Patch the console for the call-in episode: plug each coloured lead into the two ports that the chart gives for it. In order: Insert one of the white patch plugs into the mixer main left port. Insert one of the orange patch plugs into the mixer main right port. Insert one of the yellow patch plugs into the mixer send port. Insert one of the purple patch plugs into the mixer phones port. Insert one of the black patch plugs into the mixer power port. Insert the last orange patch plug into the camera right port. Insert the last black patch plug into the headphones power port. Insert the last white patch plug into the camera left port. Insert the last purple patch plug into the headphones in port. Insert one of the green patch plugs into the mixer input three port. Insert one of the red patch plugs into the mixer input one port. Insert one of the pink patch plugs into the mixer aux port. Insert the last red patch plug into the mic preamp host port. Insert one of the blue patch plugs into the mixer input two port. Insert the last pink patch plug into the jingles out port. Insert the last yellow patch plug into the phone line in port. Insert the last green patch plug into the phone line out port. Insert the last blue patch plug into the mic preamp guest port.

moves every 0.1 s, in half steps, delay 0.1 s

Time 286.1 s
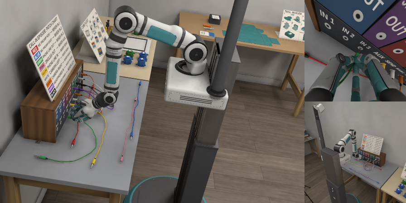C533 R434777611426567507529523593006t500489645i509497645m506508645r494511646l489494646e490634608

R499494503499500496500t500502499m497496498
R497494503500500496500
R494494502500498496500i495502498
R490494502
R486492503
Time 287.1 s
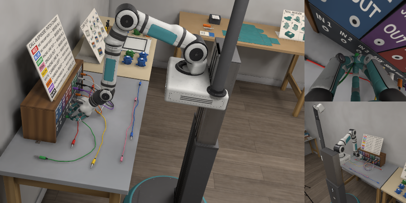C533 R430776612429570506529522593007t500489645i509497645m505508645r493512646l487494647e491631610

R472494504t500507496i490504493m494491493r508487491l514507491
R475496503t500507496i489504493m494490493r509486491l515507491
Rt500508495i488504492m493489492r509485490l516507490
Rt500509495i487505492m493489492r510484489l517508489
Rt500509494i486505491m492488491r510483488l518508488
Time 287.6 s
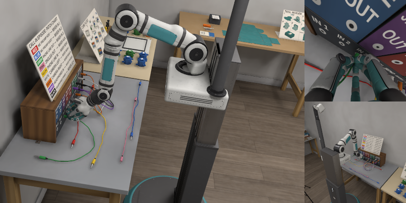C533 R428776612429570506529522593004t500491644i508497644m503507644r493512646l488494646e491632610

Rt500510494i485505490m492487490r511482487l519508487
Rt500510493i484505489m491486489r512481486l520509486
hold
R493494503t500504497i492503494m496493494r507488491l513506491
R497494503t500491501i506498499m505505500r498501497l498501497
Rt500485502i517495502m512514502r491510500l487498500
R499494503t500484503i517495503m512515503r491510501l485497501
R504498500t500489502i513496503r491510502l485497501
Rr496505501l493498501
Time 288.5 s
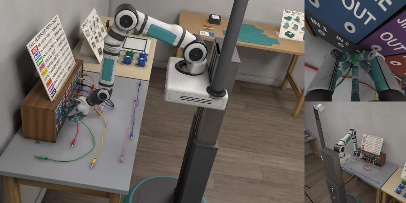C533 R427776612428569506529522593031t500476646i521493646m514519646r486519646l477492646e491632610

R505500502499500498500i505498501l498500500
R505500502i505498501l501500500
R507502502
R509502501l501500500
R509502501499500498500
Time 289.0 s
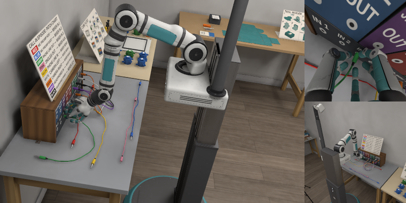C533 R429777612429570506529522593039t500473647i528491647m516523647r484523647l473491646e491632610

R509500501i499501500
R507500502
hold
R503498501
Ri499500500
R503496501
R511486500
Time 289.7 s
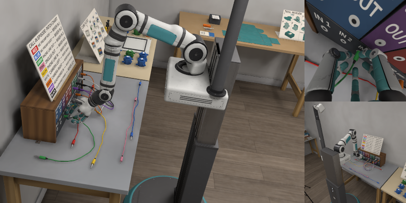C533 R430777612429571506530522593039t500473647i527492647m516523647r484523647l473491646e491632610

R521474499
R529464498500496500500
R533460496500488500500
R530466495500480500500
R522478496500474500500
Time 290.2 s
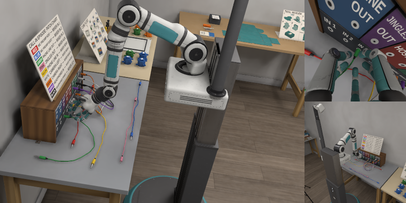C533 R435770611429571503526522594039t500473647i526491647m516523647r484523647l473491646e494625610

R513492495500468500500
R508500493498464501500
R505504492498464501500
R506502493500464500500
R506502493500464500500
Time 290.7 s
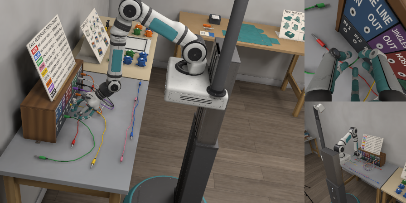C533 R438768608431571483498522598039t500473647i526491647m516523647r484523647l473491646e494623618

R506502493498462501500
R506504493498462501500
R504504494500464500500
R505504492500464500500
R505502492500464500500
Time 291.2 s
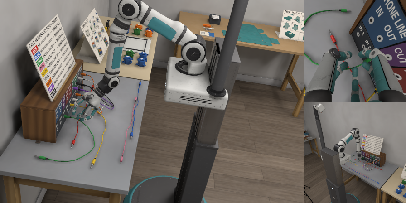C533 R440770605442571459463521590039t500473647i526491647m516523647r484523647l473491646e494625628

R506502493499464498500
R505502492499464498500
R504502492498464501500
R505504492498464501500
R505504492500464500500
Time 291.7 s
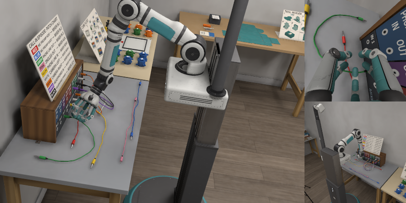C533 R441771602458570442436522573039t500473647i526491647m516523647r484523647l473491646e493629633

R505502492500464500500
R505502492500464500500
R505504492500464500500
R504502492500466500500
R504502494500470500500
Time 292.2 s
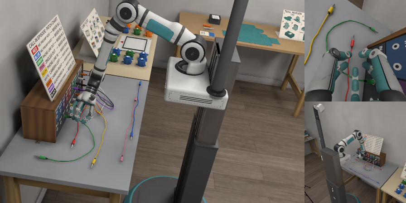C533 R443772599477571433417522551039t500473647i526491647m516523647r484523647l473491646e492632634

R504502494500474500500
R504500494500478500500
R503500497500484500500
R504500499500488500500
hold
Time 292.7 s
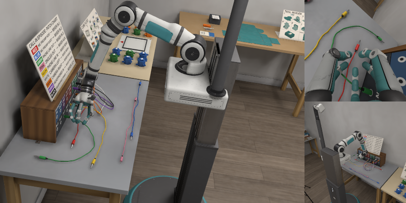C533 R444773597494571430407522530039t500473647i526491647m516523647r484523647l473491646e490637633

R502498499
hold
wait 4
R502498499
hold
hold
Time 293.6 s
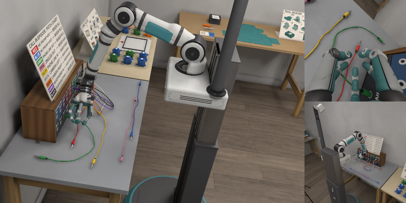C533 R444773597495571430407522529039t500473647i526491647m516523647r484523647l473491646e490637633

hold
R500500489
R497502475
R494504462502500499500
R492504456
R491504446503500501500
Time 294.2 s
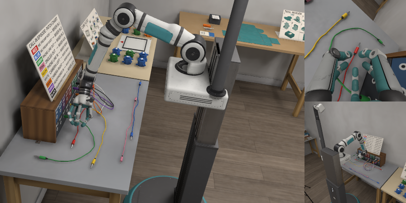C533 R442774591495571430407522529039t500473647i526491647m516523647r484523647l473491646e489637628

R491506441503500501500
R492510443
R493514453502502499500
R496520472
R500524487
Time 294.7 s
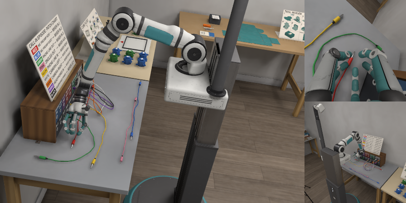C533 R440777577495573432407521530039t500473647i526491647m516523647r484523647l473491646e488641619

R501528497
R500526500
R503526501
R503522501
R503516503
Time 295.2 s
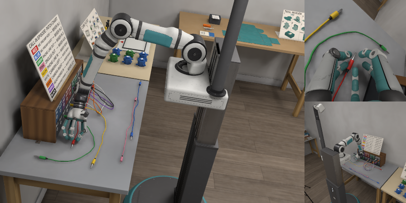C533 R439785575495573432407521530039t500473647i526491647m516523647r484523647l473491646e486648618

R501508504
hold
R503500501
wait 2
R503502503t500504500i496501500m498497500r501498501l502501501
R502506506t500507500i493502500m496494500r503495501l505502501
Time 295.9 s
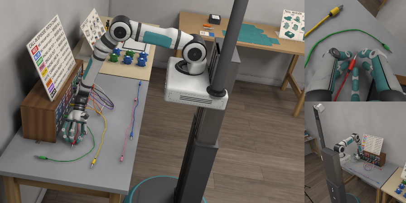C533 R439787576495573432407521530039t500473647i526491647m516523647r484522646l474491646e486649618

R502506506t500510500i490503500m494492500r504492501l508503501
R504506505t500511500i489504500m493491500r505491501l509505501
R504504505t500506500i494502499m493491500r505491500l505503500
R501504504t500505499i494502499m497495499r502494499l497501499
R501504504t500501500i498501499m499498499l501503499
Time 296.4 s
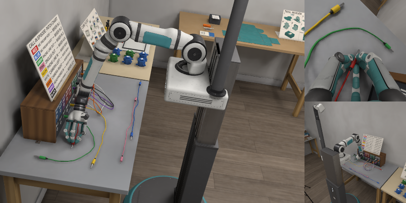C533 R440788577495573432407521530017t500485647i515495647m510513647r493516648l484492648e486650619

Rt500507497i490503495m495493495r503489494l510508495
Rt500514491i481506487m489485487r510481486l520512488
Rt500521486i472509478m483477478r515472477l529516478
Rt500515489i479507484m487483484r512475481l524514482
R503498501t500515490i478507484m488483485r512474480l524513482
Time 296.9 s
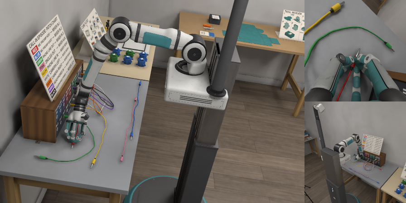C533 R440789577495573432407521530005t500491644i508497643m505507643r497514646l489492645e486651619

Rt500515489i478507483m487482484r512474479l524514481
Ri477508482m487482483r513473478l525514480
Rt500516489
Ri476508481m487481482r513472477l525515479
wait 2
R503494501
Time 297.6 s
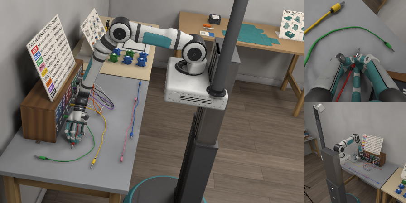C533 R440789577495573432407521530004t500492644i508497643m505507643r497514646l489492645e486651619

R503490501
R501484497
R502478493
R501470485
R502464476500502500500
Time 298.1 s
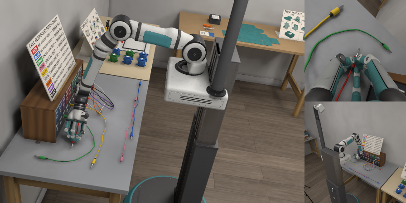C533 R440786576495573432407521530004t500492644i508497643m505507643r497514646l489492645e486648619

R501460463500504500500
R502460454500506500500
R503472469
hold
R501498502
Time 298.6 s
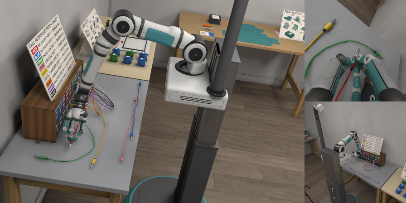C533 R440778567492573432408521533004t500492644i508497643m505507643r497514646l489492645e488639612

hold
R503498501
R503492490
R500486477498502501500
R498478460498504501500
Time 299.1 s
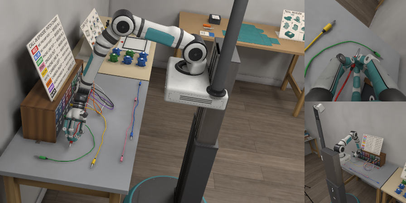C533 R439777565492573432408521533004t500492644i508497643m505507643r497514646l489492645e488639611

R499472445498506501500
R498464430498506501500
R496458420498508501500
R495454417498510501500
R496450414496510501500l525516479
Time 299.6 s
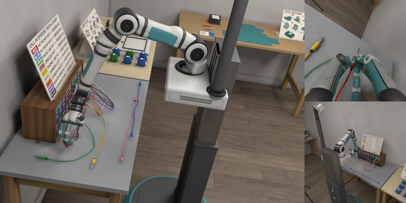C533 R438767546487572432411522539004t500492644i508497643m505507643r497514646l489492645e492632599

R495444417494512502500
R495436423490514502500
R498426432488516502500
R500418442487518505500
R502410452483520506500
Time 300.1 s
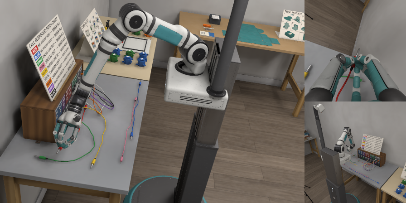C533 R436750525476566429416523549004t500492644i508497643m505507643r497514646l489492645e500621589

R503406463479522508500
R504402471480522510500
R505402475480524510500t500517488i475508480m486480481r514471476l526516478
R506402476479524512500
R507400478479524512500
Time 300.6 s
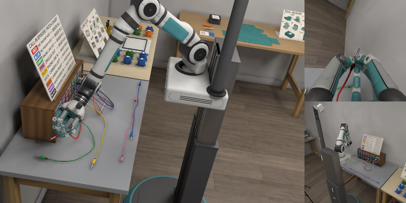C533 R436724517456550425426527562004t500492643i508497643m504507643r497514646l489492645e512606587

R508400480481526513500
R510400481481528513500
R512402487484528514500
R513400489484528514500
R512404493486528514500
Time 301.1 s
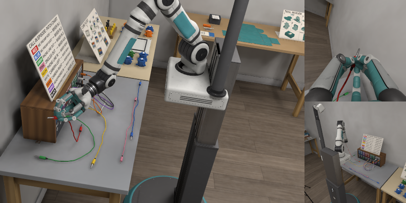C533 R437697512433531433439529574004t500492643i508497643m504507643r497514646l489492645e527593587

R513410495486528514500
R513418495488526515500l526517478
R514430497492522512500
R510444498493518509500
R506458500495514508500
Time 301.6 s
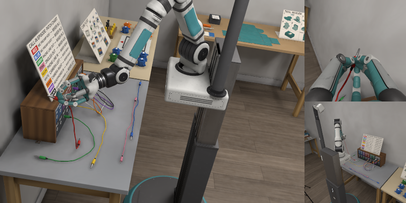C533 R440677511417518447453531583004t500492643i508498643m504507643r497514646l489492645e539587587

R504474500498508505500
R504486500
hold
hold
hold
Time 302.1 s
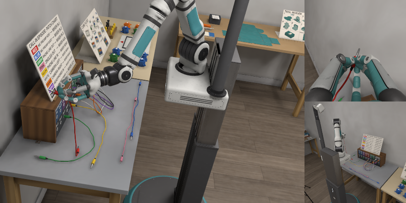C533 R440674511415515449455531584004t500492643i508498643m504507643r497514646l489492645e541586587

hold
hold
R501498504
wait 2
R504498505500502500500l525517478
R513506512500506500500
R524518523501512497500
R533528532502518495500
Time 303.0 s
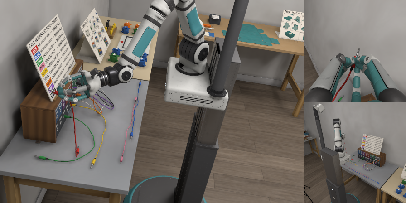C533 R441675512414516452458531585004t500492643i508498643m504507643r497514646l489492645e542586587

R538534539504522492500r514471475
R545542545505528490500
R547550553505530490500
R549556557502532489500
R546560560502532489500
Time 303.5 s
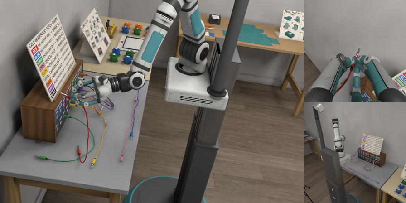C533 R452687525407524473481530593004t500492643i508498643m504507643r497514646l489492645e545586583

R536566561503528486500
R525572561503526484500
R514574561502522482500
R505578560502518482500
R499578560500514483500
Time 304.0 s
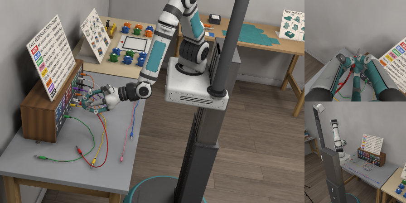C533 R459706541408538496507529595004t500492643i508498643m504507643r497514646l489492645e541591577

R496578559500514483500
R496578559499514481500
R496578559499514481500
R496578559497512482500
R494578558498512484500
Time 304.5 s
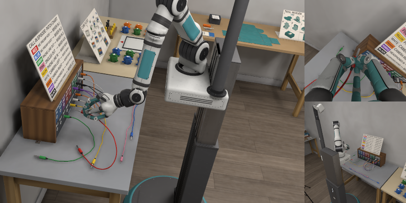C533 R457729556415552507524527593004t500492643i508498643m504507643r497514646l489492645e530599574

R487578558498510484500
R480578556498508484500
R471576555498506484500l525518478
R466574553497504486500
R459572549497502486500
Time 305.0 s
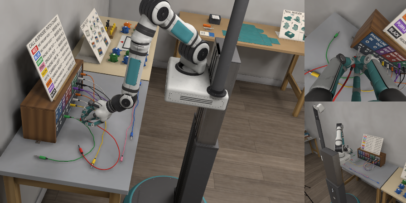C533 R452750571425565512535524591004t500492643i508498643m504507643r497514646l489492645e514611576

R454570547497500486500
R451568542498500490500
R453564534499500492500
R455556523498498494500
R459544517499498496500
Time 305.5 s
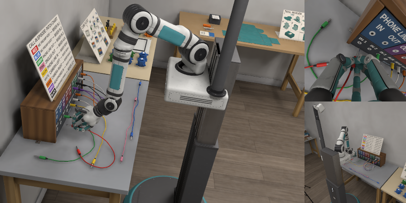C533 R439769582431572512538521590004t500492643i508498643m504507643r497514646l489492645e500626584

R470534511
R478524504
R488510502
hold
hold
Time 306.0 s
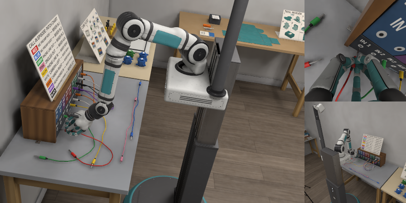C533 R432777583432573511537521590004t500492643i508498643m504507643r497514646l489492645e497632586

R503498501
hold
hold
hold
hold
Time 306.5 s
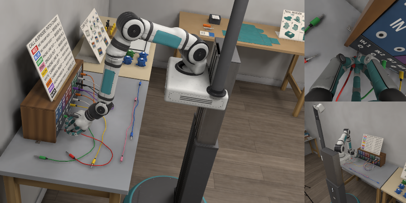C533 R432777583432573511537521590004t500492643i508498643m504507643r497514646l489492645e497632586

hold
R496498501500502500500
R493498503
R493500503
R493500503r514470475
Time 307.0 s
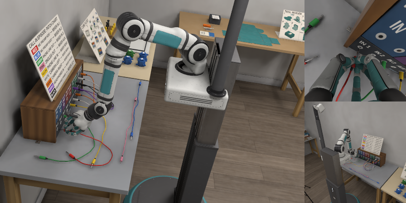C533 R431777583432573511538521590004t500492643i508498643m504507643r497514646l489492645e496632586

R491498503
R490496502
R490498502
R491498503
hold
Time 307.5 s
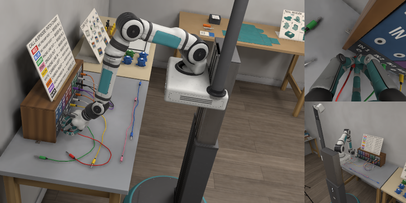C533 R428777583432573512538521590004t500492643i508498643m504507643r497514646l489492645e496633586

hold
hold
Rt500513491i481506485m489484486r512477482l520514485
R498498501t500504497i493502496m496494496r504491495l507505496
Rt500499500i500500501m501500500r499500500l499500500
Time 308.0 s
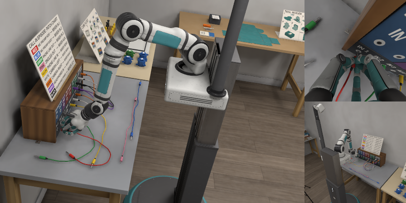C533 R427777583432573511538521590005t500492644i508497643m504507643r496515646l489492645e496633587

Ri501500500m501501500
Rt500500499r500500499l500500499
Rt500500499i500500498m500500499r500499499l500500499
Rt500497499i502499499m502502500r498500499l498500499
Rt500492501i508497501m506507502r494502500l493500500
Rt500487502i512496502m509511503r492505500l490500501
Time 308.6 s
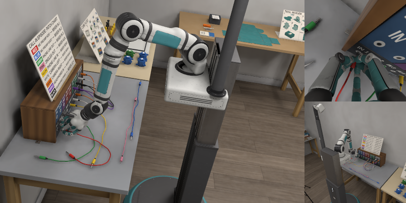C533 R427777583432573511538521590012t500487644i512496644m506510643r494518646l485491645e496633587

Rt500487502i512496502m508511502r490507500l489500501
Rt500491502i509497502m506508502r491505500l492500501
Rr495502500l496500501
Rr499500501
R501496502
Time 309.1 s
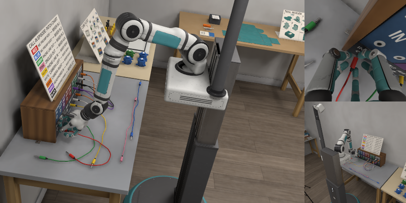C533 R427777583432573511538521590039t500473647i525492646m516521646r483523646l474491647e496633587

R499494503i501500500r501499500
R499494503
R503492503499500503500
R505490502499498503500
R509490501501494504500
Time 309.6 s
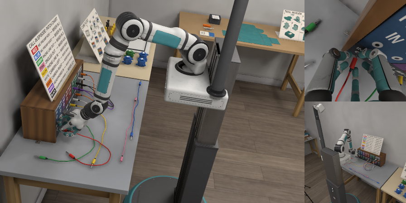C533 R427776583432572511537522590038t500473647i526492647m516522647r484522646l474491647e496632587

R510492503502492506500
R511494502500494506500
R509496501500494506500
R509500501500494504500
R507502502499494503500
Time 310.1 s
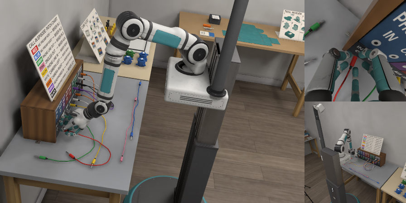C533 R429775583428569507531523592038t500473647i526492647m516522647r484522646l474491647e496632587

R505502502
R503500503501500502500
hold
hold
R504498500t500502500i498500500m499499500r501499500l502501500
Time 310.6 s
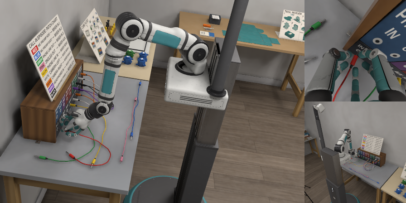C533 R429775583427568506529523593038t500473647i526492647m516522647r484522646l474491647e496633587

R507500502t500506500i495501500m497496500r503496500l506502500
R507500502t500509500i492502500m495493500r505493500l509503500
R507500502t500511500i490503500m494491500r506491500l511504500
R505500502t500511500i489504500m493490500r507490500l511504500
R505502502501498502500t500506500i495502500m497495500r503495500l506503500
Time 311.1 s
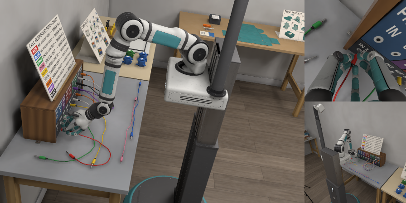C533 R430776583427568506529523593018t500484647i517494647m510514647r490515647l484494648e496633587

R505502502t500505500i494502500m496495500r503495500l502501499
R504502500t500502498i497501497m498497497r502496497l505503496
R504502500t500505496i492503495m495494495r505492494l510504494
R504502500t500501500i498501500m499499500r501496499l504503500
Rt500500501r501496500l503503500
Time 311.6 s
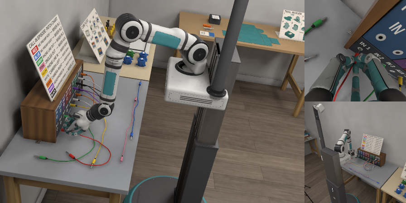C533 R431777583426567506528523593007t500489645i511496645m506509645r494512646l488494646e495634587

Rr500495500
R501496502499500498500l503504499
R497496503499500496500r500494498l504504498
R494494502r500493498
R494492502499500498500r501493498l505505497
